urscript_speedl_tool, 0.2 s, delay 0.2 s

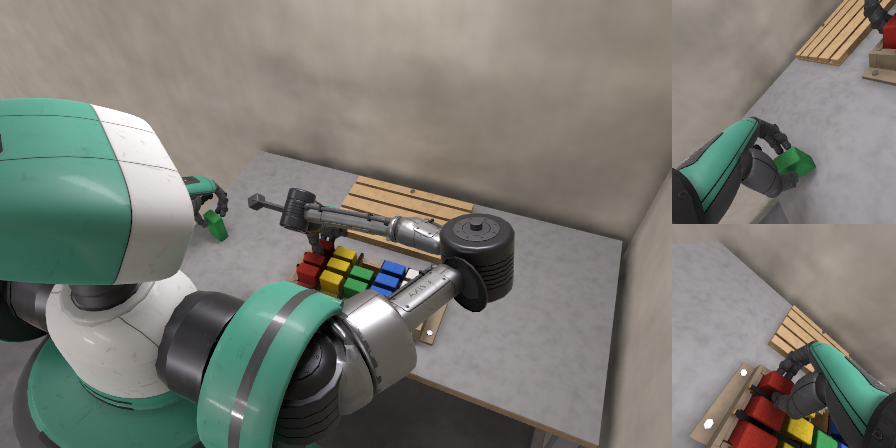R -94 803 685, -2 100 -6, 40 7 91, 20, tips 14 28 124, 24 64 125, 6 64 125, -10 43 56, -22 42 51. L -363 813 799, 0 100 -1, -66 0 -75, 33, tips 15 -23 125, 24 -71 125, 6 -71 125, -10 -41 66, -21 -39 59. Base. Camera 882, -6 73 68, 100 8 0

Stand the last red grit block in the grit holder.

speedl(in_tool([-0.004, 0.003, -0.004, 0.00, 0.00, 0.00]), a=5) # right
rq_move(204) # right
set_thumb([-0.005, -0.051, 0.010]) # right
set_index([0.005, 0.030, 0.005]) # right
set_middle([0.000, 0.030, 0.010]) # right
set_ring([0.000, 0.000, 0.000]) # right
set_little([0.000, 0.000, 0.000]) # right
speedl(in_tool([-0.001, -0.001, 0.007, 0.00, 0.00, 0.00]), a=5) # left
rq_move(194) # left
set_thumb([0.000, -0.010, 0.000]) # left
set_index([0.000, 0.015, 0.000]) # left
set_middle([0.000, 0.010, 0.000]) # left
set_ring([0.000, 0.000, 0.000]) # left
set_little([0.000, 0.000, 0.000]) # left
set_base([0.000, 0.000, 0.00])
